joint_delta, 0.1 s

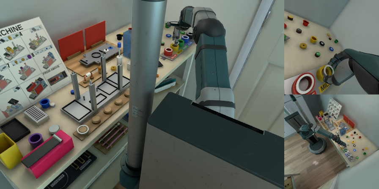R joints -29 54 54 34 2, 723 382 905, 1 4 -100, 89 45 3, 35, tips 15 22 125, 24 71 126, 6 72 126. Torso joints 525. Base. Camera -355 23 1471, 67 34 -66, 50 -86 7

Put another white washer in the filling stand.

R500507495498500485t501507499i500496500m500496499 B500500500
